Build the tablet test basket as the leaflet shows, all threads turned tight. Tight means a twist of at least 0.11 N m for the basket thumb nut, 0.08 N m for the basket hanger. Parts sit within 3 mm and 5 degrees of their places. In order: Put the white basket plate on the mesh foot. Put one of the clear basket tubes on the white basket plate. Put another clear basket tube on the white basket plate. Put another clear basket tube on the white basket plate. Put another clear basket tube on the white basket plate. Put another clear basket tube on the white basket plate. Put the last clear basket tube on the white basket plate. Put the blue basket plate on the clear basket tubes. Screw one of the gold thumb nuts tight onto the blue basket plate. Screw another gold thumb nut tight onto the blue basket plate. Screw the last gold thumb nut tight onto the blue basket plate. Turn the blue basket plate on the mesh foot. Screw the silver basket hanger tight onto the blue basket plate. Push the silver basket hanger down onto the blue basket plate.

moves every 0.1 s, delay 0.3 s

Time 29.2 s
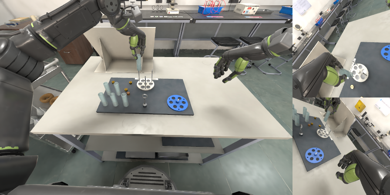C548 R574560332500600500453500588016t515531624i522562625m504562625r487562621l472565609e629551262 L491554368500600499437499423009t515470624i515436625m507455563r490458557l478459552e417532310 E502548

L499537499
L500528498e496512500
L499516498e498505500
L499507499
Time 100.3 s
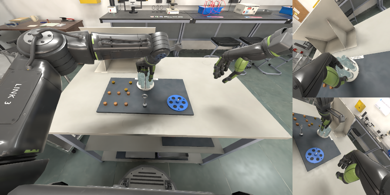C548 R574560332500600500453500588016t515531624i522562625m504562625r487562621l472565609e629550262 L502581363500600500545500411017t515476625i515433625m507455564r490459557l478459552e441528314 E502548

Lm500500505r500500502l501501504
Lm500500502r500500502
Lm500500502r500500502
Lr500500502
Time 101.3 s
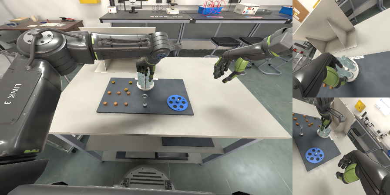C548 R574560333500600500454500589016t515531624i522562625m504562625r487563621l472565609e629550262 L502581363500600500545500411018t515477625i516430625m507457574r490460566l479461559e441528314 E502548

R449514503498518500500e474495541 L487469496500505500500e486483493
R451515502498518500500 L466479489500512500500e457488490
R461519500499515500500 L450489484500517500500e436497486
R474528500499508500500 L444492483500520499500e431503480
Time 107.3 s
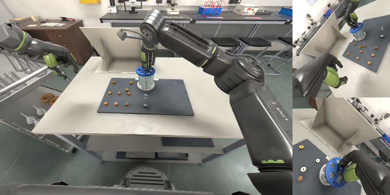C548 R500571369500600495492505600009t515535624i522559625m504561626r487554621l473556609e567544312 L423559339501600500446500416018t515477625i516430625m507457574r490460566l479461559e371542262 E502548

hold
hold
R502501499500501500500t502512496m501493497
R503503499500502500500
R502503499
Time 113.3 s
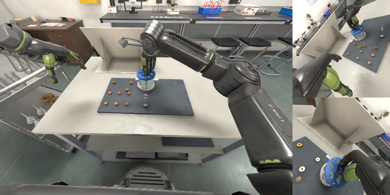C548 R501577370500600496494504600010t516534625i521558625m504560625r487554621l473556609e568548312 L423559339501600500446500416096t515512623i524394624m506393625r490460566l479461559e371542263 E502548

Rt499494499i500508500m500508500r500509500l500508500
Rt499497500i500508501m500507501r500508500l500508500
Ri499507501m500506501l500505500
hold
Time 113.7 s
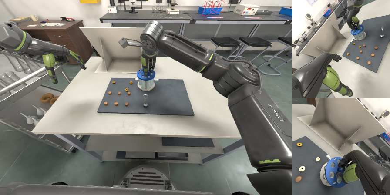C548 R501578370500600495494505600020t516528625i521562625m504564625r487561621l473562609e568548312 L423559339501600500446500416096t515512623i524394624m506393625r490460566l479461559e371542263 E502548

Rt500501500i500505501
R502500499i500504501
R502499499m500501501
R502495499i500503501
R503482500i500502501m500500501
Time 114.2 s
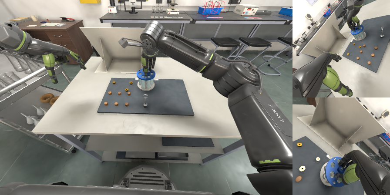C548 R501577370500600495494505600027t515527625i521567625m504570625r487567621l473568609e568548312 L423559339501600500446500416096t515512623i524394624m506393625r490460566l479461559e371542263 E502548

R509473499i500498500m500497500
R525478498501501500500i500496499m500496499
R541489498502503500500m500496499e531496493
R548495498502504500500
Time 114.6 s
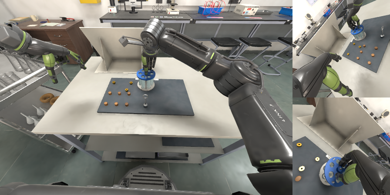C548 R501575370500600495494505600028t515527625i521571626m504571626r487567621l473569609e568546312 L423559339501600500446500416096t515512623i524394624m506393625r490460566l479461559e371542262 E502548

R549496498502503500500i500499500
R548496498502503500500
R547496498501504500500
R547496498501504500500
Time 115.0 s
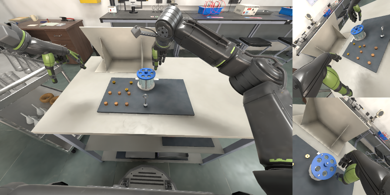C548 R516568369500600497498503600024t515527625i521567625m504567625r487567621l473569609e580544309 L423558339501600500446500416096t515512623i524394624m506393625r490460566l479461559e371541263 E502548

R541496498501503500500e527500485
R525498498
hold
hold
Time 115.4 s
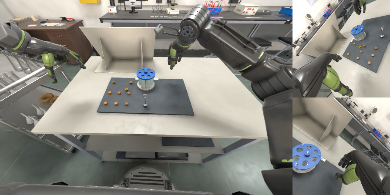C548 R536567369500600499503501600024t515527625i521566625m504566625r487567621l473569609e594546303 L423558339501600500446500416096t515512623i524394624m506393625r490460566l479461559e371541262 E502548

hold
hold
hold
hold
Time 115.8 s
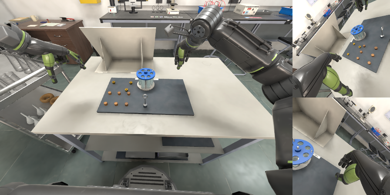C548 R542567369500600500504500600024t515527625i521566625m504566625r487567621l473569609e598546300 L423559339501600500446500416096t515512623i524394624m506393625r490460566l479461559e371542262 E502548

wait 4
Rt512505500i501510501m500504502r500501500
Rt537522492i503537498m500516504r499512502l499504500
Rt549541478i504555488m499549501r498531502l494518498
Rt537555462i505560473m500572483r496558490l490537490
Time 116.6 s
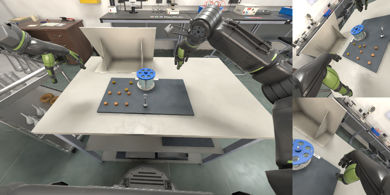C548 R542567369500600500504500600024t515527625i521566625m504566625r487567621l473569609e598546300 L423559339501600500446500416096t515512623i524394624m506393625r490460566l479461559e371542262 E502548

Rt504557456i503536479m500561478r497559479l490543481
Rt493537469i501517487r498539480l494531482
Ri500506495m501509493
Rt496503499i497494506m500496503r500503498
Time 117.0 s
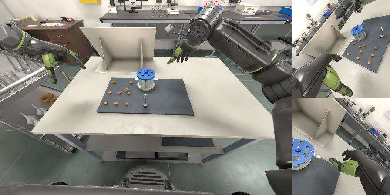C548 R542567369500600500504500600038t567565605i525621615m503615627r485600623l467588607e598546300 L423559339501600500446500416096t515512623i524394624m506393625r490460566l479461559e371542262 E502548

Rt497487509i491466522m499464517r501481512l500495504
Rt489473514i490434526m500416504r503435514l504465515
Rt478460509i495423514m502408468r506408482l513429499
Rt468457496i500445502m503439450r506427450l515430469
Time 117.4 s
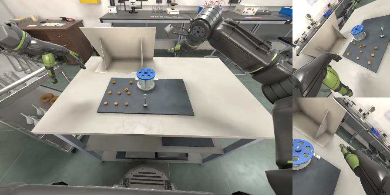C548 R542567369500600500504500600025t560601575i526638603m504646610r483639604l461618590e598546300 L423559339501600500446500416096t515512623i524394624m506393625r490460566l479461559e371542262 E502548

Rt476469494i501475497r504467454l506459459
Rt486484494i501488497l505490471
Rt494496496i500495499m500499495r500499493
Rt497496498r500501495l502500496
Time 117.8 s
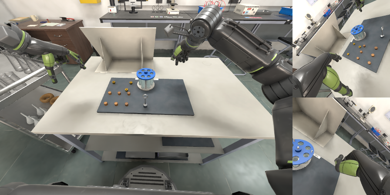C548 R542567369500600500504500600000t537563587i517559627m505547590r489545592l472549590e598546300 L423559339501600500446500416096t515512623i524394624m506393625r490460566l479461559e371542262 E502548

Rt498498499i500498500l501500498
Rt499498500
hold
hold
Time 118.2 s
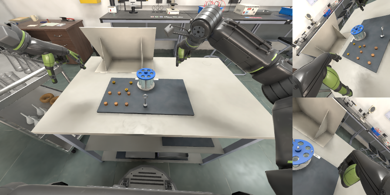C548 R542567369500600500504500600000t522546581i517550625m506543574r490540567l477539561e598546300 L423559339501600500446500416096t515512623i524394624m506393625r490460566l479461559e371542262 E502548

Ri500499500
R498503496505501504500 L504499502500498500500t500483501i500517501m500512500
R491512490514503512500i500500501 L509501508501495500500
R487519485520504518500 L513503512501492500500t499485501i500515501m500512500
R486521483521504520500 L514503513501491500500t499486500i500513500m500512500
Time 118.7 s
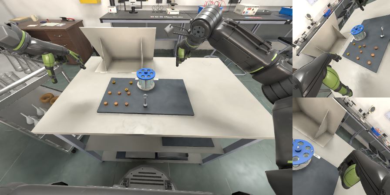C548 R542567369500600500504500600000t521544581i517548624m506543574r490541566l478539560e598546300 L423559339501600500446500416096t515512623i524394624m506393625r490460566l479461559e371542262 E502548

R485521483521503520500 L513503513502491500500t500485500i500513500m500512500
R483521483521503520500 L512504513502491500500t500487500i500512500m500512500
R483522484521504521500 L512504514501491500500t500490500i500512500m500512500
R484522485522504521500 L513503514501491500500t500491500i500505500m500512500
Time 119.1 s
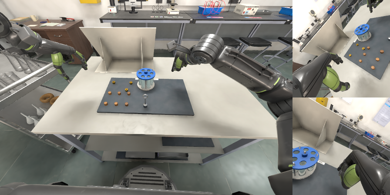C548 R535574365479594525511477597000t521544581i517547624m506543574r490541566l478539560e608558293 L427560344501600501455501410066t515493624i524414625m506409625r490460566l479461559e373540267 E502548

R484522489519504518500e495545483 L513503514502491500500t500498500i500505500m500512500e508492513
R483521495513503512500 L513503513502491500500t500498500i500503500m500505500
R482521502507502507500 L512503513501491500500t500501500i500501500m500500499
R482521507503501503500 L512503513501491500500t501494499i499502499m500501499r500500499
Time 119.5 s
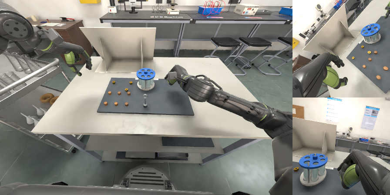C548 R527583360456572554526453584000t521544581i517547624m506543574r490541566l478539560e612577284 L432562350501600503468503405035t515478624i524429625m506425625r490460566l479461559e376539273 E502548

R486517507 L512503513501491500500t500498500i500501500m500502500r500500501
R494507504 L513503513502491500500t500496499i500502500m500502500r500499500
L513503513502491500500t500492498i500505499m500504499r500499498l500499498
R501498499 L513503512501491500500t500498500i499500500m500501500r501500500l501500500
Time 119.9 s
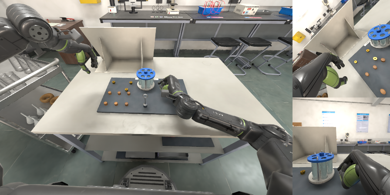C548 R519592360449559563534447577000t521544581i517547624m506543574r490541566l478539560e605590282 L437563357500600504481504402030t515476624i524431625m506430624r490460566l479461559e379536279 E502548

L513503513501491500500t500495500i499502500m500502500r500500499l500500499
L513503513502491500500t500505501i500497501m500499501r500500502l500500501
L513503513502491500500t500505501m500499501l500500501
L513504513501491500500r500500501
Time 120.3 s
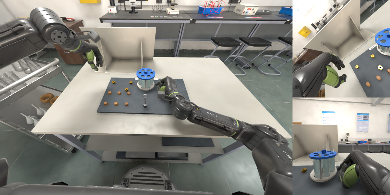C548 R517594361450559563534446577000t521544581i517547624m506543574r490541566l478539560e603591283 L442565363500600506494506400019t515469623i524435624m506434624r490459565l479461558e384534286 E502548

L512506513501491500500
L511509511501492500500
L508518507501494500500e510502510
L505531503e504508506
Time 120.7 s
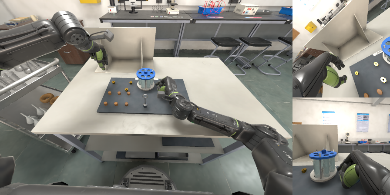C548 R517594361450559563534446577000t521544581i517547624m506543574r490541566l478539560e603591283 L447567369499600508508508401026t515474624i523432625m506433625r490459566l479461559e391533292 E502548

L502539500e499515503
L500543499e497519502
L499534499e498516502
L500517499e498507500
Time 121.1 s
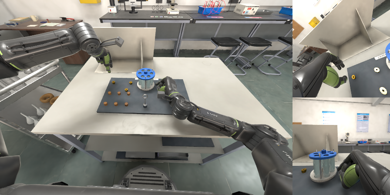C548 R517594361450559563534446577000t521544581i517547624m506543574r490541566l478539560e603591283 L451576373499600508517508402026t515474624i523432625m506432625r490460566l479461560e395534297 E502548

hold
hold
hold
hold
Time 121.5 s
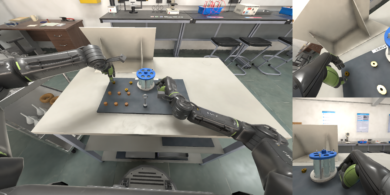C548 R517594361450559563534446577000t521544581i517547624m506543574r490541566l478539560e603591282 L451590373499600508517509402026t515474624i523432625m506432625r490460566l479461560e394540297 E502548

L500505499
L500512499
L500516499
L500514500t500494500i500505500m500505500
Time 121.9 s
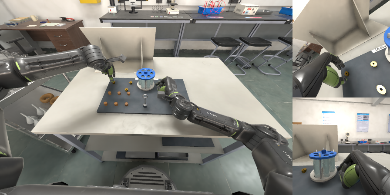C548 R517594361450559563534446577000t521544581i517547624m506543574r490541566l478539560e603591283 L451590373499600509517509402026t515474624i523432625m506432625r490460566l479461560e394540298 E502548

L500508500
Li500505500m500505500
Lt500495500i500505500m500505500
Lt500496500i500505500m500505500
